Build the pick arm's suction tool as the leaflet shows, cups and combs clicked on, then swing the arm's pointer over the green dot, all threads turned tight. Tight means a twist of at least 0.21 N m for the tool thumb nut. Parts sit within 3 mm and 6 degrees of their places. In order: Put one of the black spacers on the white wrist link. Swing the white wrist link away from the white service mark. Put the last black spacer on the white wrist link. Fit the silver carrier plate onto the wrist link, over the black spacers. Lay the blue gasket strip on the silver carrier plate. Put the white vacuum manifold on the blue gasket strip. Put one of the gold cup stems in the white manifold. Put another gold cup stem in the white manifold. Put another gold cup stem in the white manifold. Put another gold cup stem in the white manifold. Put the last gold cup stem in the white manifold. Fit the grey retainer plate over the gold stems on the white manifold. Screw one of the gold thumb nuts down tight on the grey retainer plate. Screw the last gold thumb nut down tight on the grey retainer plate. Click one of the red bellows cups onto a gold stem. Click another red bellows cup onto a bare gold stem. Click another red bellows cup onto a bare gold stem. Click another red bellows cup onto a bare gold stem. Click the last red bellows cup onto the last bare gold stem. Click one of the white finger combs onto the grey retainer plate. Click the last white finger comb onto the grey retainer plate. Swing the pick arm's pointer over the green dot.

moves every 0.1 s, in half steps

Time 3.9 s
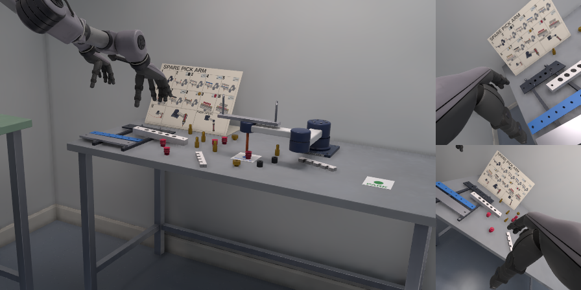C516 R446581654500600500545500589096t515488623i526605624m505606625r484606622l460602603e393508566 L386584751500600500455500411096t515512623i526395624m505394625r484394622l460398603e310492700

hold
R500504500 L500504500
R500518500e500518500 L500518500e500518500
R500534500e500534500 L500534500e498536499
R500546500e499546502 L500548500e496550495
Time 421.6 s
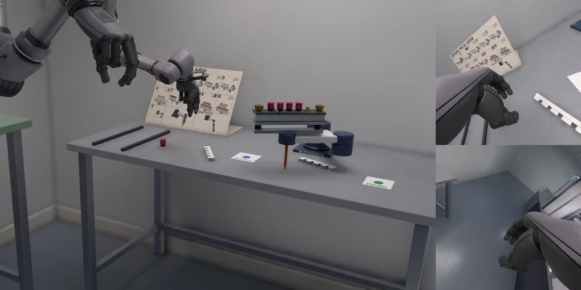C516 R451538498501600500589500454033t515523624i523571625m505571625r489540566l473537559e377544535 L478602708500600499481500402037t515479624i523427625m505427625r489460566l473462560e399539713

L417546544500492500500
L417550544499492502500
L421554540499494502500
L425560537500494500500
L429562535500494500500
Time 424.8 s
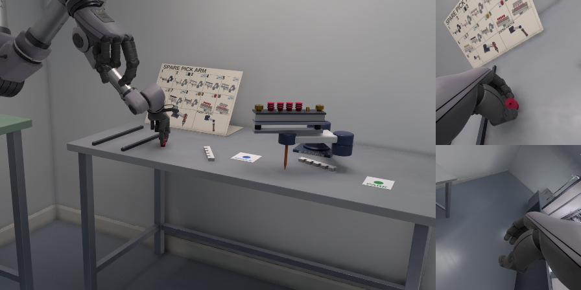C516 R452538498501600500589499454033t515523624i523571625m505571625r489540566l473537559e377544536 L451633722500600500489500401020t515474624i522439626m505439626r489460566l473462560e384536710

Lt501489497i500504498m500505497r500500499l500500499
Lt502477493i499509496m500510495r500500497l500500497
Lt503471489i499513495m500513493
Lt503473491r500500497l500500497
Li499513495m500514494r500500497l500500498
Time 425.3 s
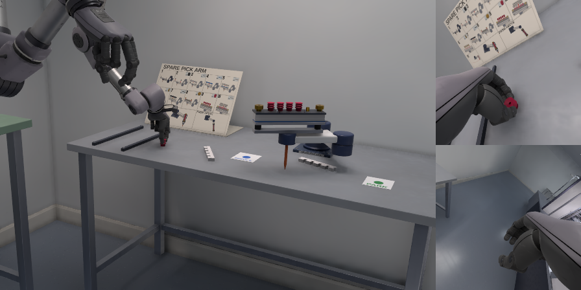C516 R452538498501600500589499454033t515523624i523571625m505571625r489540566l473537559e377544536 L451633722500600500489500401013t515469623i522440625m505440625r489460563l473462556e384536710

Lt503476491i499514495l500500498
Lr500500497l500500498
L500498500
L500488500t502477491m500512494r500499497l500499498
L500476500
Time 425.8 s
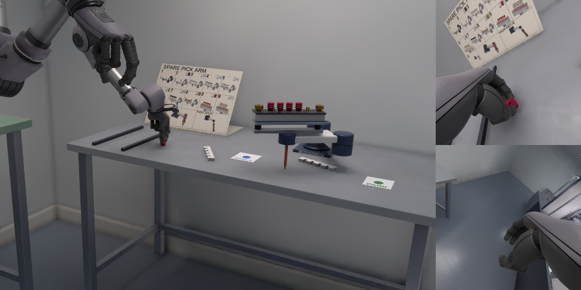C516 R452538498501600500589499454033t515523624i523571625m505571625r489540566l473537559e377544536 L451632722500600500489500401011t515467623i522441625m505442625r488459559l473462553e384535710

L502468501
L508464498r500499498l500499498
L534454490500502500500
L558444483
L576440477499504502500
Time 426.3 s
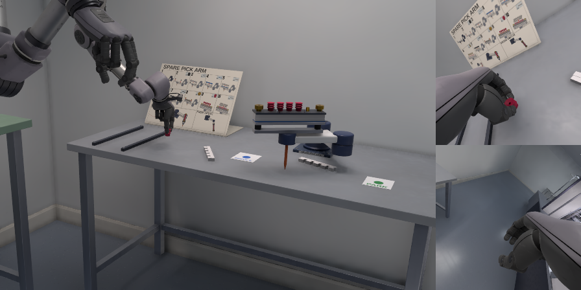C516 R452538498501600500589500454033t515523624i523571625m505571625r489540566l473537559e377544535 L458620720500600500488500401011t515467623i522441625m505442625r488458556l472461551e386533715

L582442474499506502500
L582444474
L583446472500504500500
L586446471500506500500
L588446472500506500500
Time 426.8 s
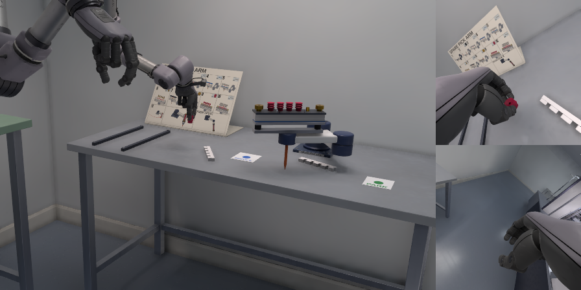C516 R452538498501600500589499454033t515523624i523571625m505571625r489540566l473537559e377545536 L480605713500600500483500401011t515467623i522441625m505442625r488458556l472461551e402536717

L587448474500504500500
L588448472500506500500
L586448471500506500500
L585448473500504500500
L587448474500504500500
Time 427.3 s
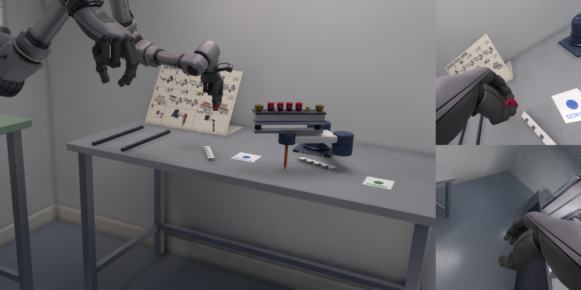C516 R452538498501600500589499454033t515523624i523571625m505571625r489540566l473537559e377545536 L504591706500600500479499402011t515467623i522441625m505442625r488458556l472461551e422541711

L585450473501506498500
L586452471501506498500
L586452471500506500500
L587450474
L582452474501504498500
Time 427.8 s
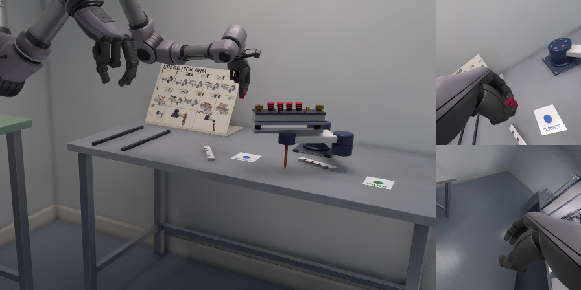C516 R452538498501600500589499454033t515523624i523571625m505571625r489540566l473537559e377545536 L528577699500600500474499403011t515467623i522441625m505442625r488458556l472461551e443542698

L572458475501504498500
L555468481500504500500
L534482490
L517490494
L506498497
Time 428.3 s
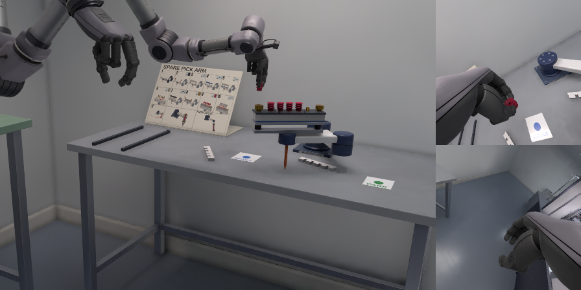C516 R452538498501600500589499454033t515523624i523571625m505571625r489540566l473537559e377545536 L541570695499600500472499404011t515467623i522441625m505442625r488458556l472461551e456539689

hold
hold
hold
B503500500
B513497500
B527493500
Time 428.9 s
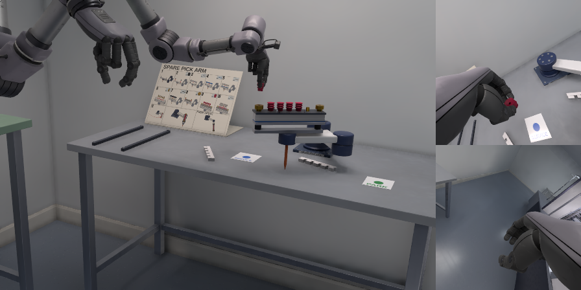C516 R453538497500600500589500454033t515523624i523571625m505571625r489540566l473537559e379545534 L542570694500600500472500404011t515467623i522441625m505442625r488458556l472461551e457539688

L505498496 B540490500
B549488501
B556486501
B559486500
B556486500
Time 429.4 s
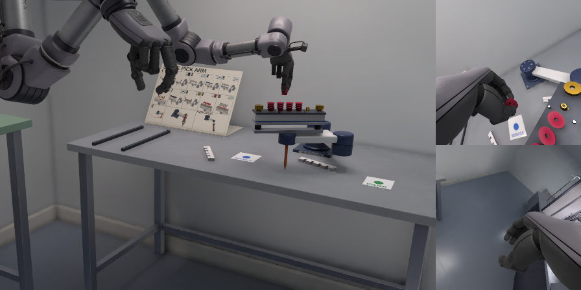C516 R475538478501600500589499454033t515523624i523571625m505571625r489540566l473537559e400544516 L564569676500600499472499404011t515467623i522441625m505442625r488458556l472461551e478539670

B552487501
B543489501
B532492500
B519496500
hold
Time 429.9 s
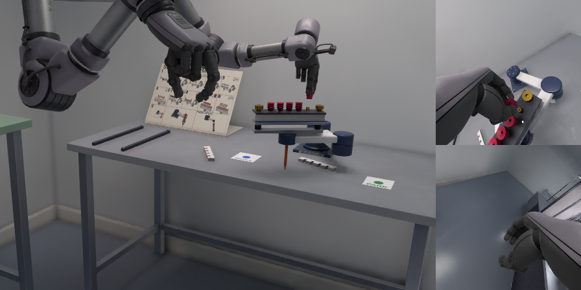C516 R492538464501600500589499455033t515523624i523571625m505571625r489540566l473537559e417544502 L581569662500600500472499404011t515467623i522441625m505442625r488458556l472461551e495539656

hold
hold
hold
hold
hold
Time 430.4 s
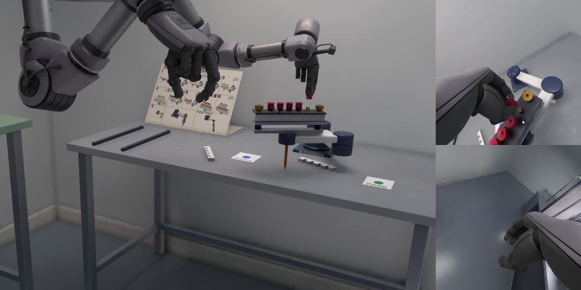C516 R491538465501600500589499455033t515523624i523571625m505571625r489540566l473537559e416544502 L580570662500600500472500404011t515467623i522441625m505442625r488458556l472461551e495539656

L498508499
L498516496
L496516495
L498510499
L500506500
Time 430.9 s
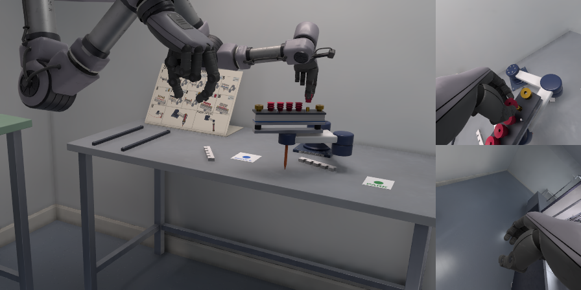C516 R491538465501600500589499455033t515523624i523571625m505571625r489540566l473537559e416544502 L580572662500600500472500404011t515467623i522441625m505442625r488458556l472461551e494540655

hold
hold
hold
hold
hold
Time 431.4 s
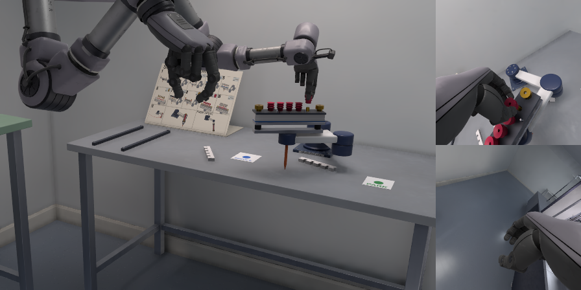C516 R491538465501600500589499455033t515523624i523571625m505571625r489540566l473537559e416544502 L580573662500600500472500404013t514469624i522440625m505441625r488458556l472461551e494540655

hold
L499500502
Lt504474490i499513495m500512494r500499500l500499500
hold
hold
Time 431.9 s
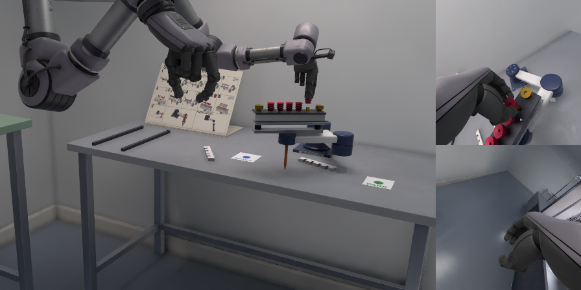C516 R491538465501600500589499455033t515523624i523571625m505571625r489540566l473537559e416544502 L579573662500600500472500404016t515470624i522439625m505440625r488457556l472460551e493540655

L501504503
L502510504
L502510504
L500508500
L500510500
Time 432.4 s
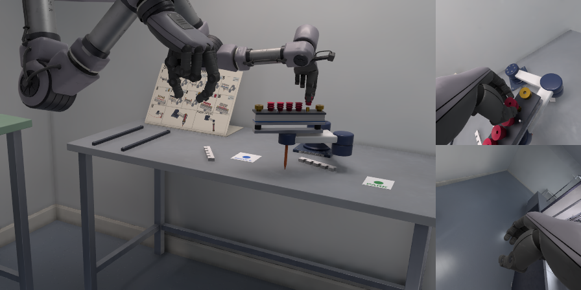C516 R491538465501600500589499455033t515523624i523571625m505571625r489540566l473537559e416544502 L580575662500600500472500404016t515470624i522439625m505440625r488457556l472460551e493540655

L500512500
L500512500
L500510500
L500506500
hold
